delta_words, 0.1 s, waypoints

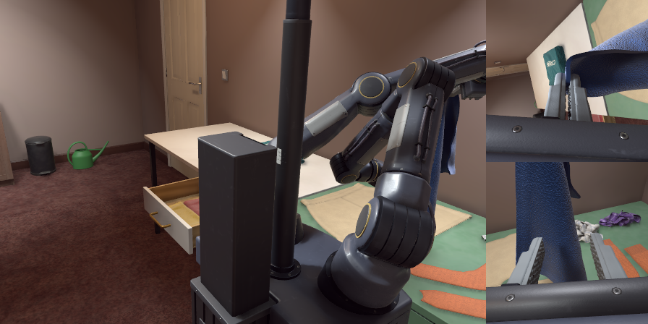R 493 399 1045, 92 19 34, 35 0 -94, 50. L 618 161 1107, -1 53 85, 1 85 -53, 3. Base. Camera 1491, 1 33 94, 100 -2 0

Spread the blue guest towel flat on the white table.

R left 1 down 1 L up 1 away 1 tipnear 1 close 2 B500500500
